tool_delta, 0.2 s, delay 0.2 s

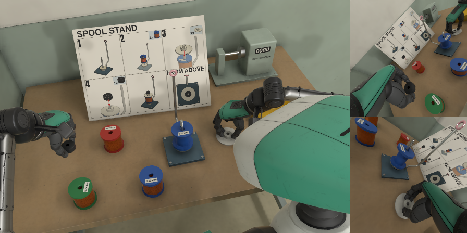R 129 776 669, 0 100 0, -90 0 44, 21, tips 15 30 124, 24 65 125, 6 67 125, -10 43 56, -22 42 51. L -289 608 500, 1 100 1, -19 1 -98, 15, tips 14 -26 124, 15 -66 125, 6 -45 62, -10 -43 56, -22 -42 51. Base. Camera 795, -3 72 69, 100 5 0

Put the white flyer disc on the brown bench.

R500500500500500500517t500489500i500506500m500506500r500498504l500499503 L500500500500500500486t502487497i502513496m500500500r500501500l501500500
